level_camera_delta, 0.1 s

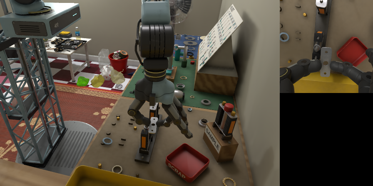R 47 453 519, 2 100 0, 99 -2 -17, 16, tips 0 -22 158, 30 100 173, 0 17 160, -30 111 168. Base. Camera 1359, 0 54 84, 100 0 0

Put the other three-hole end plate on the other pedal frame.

R493500494500509500485t500504498i500500500m500496498r500500500 B500500500
